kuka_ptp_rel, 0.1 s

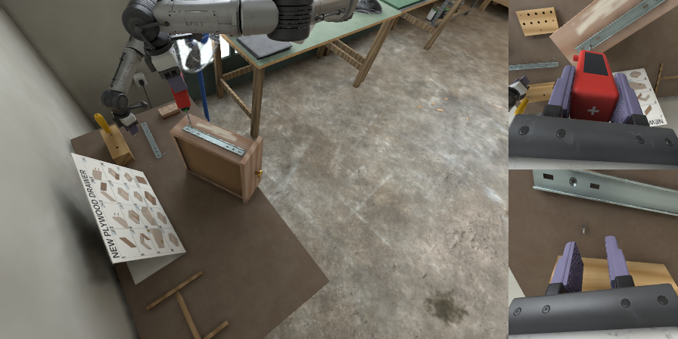R joints 38 47 -58 60 65 -67 21, 517 -470 837, -1 0 -100, 22 98 0, 30. L joints 104 -5 -101 65 110 -98 21, 533 -86 1256, -12 18 -98, 73 69 4, 42. Torso joints 501. Base. Camera 964 337 1700, -50 -19 -85, -43 90 5

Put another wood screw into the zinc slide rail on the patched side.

R: PTP_REL {A1 -0.06, A2 -0.01, A3 0.61, A4 -0.62, A5 0.14, A6 -0.07, A7 2.13}
L: GRIP(32.1)
